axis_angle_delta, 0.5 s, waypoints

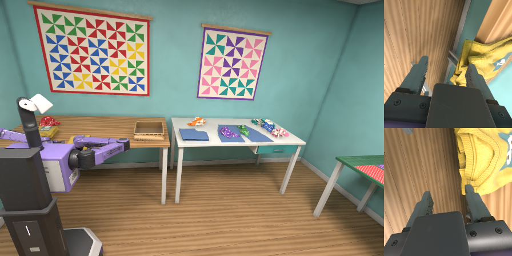R 499 -20 4, 59 30 -75, 78 4 63, 60. L 494 103 4, 62 -24 -75, 78 4 63, 70. Base. Camera -969 -682 881, 90 -17 -39, -14 -99 9

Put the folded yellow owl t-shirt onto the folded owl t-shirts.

right position: 0.9 -0.1 -0.9; rotation: 0.05 -1.00 0.00 17.6; gripper: 8.8
left position: 0.8 -0.3 -0.8; rotation: 0.06 -1.00 0.00 17.8; gripper: 8.8
base: 0.0 0.0 0.0
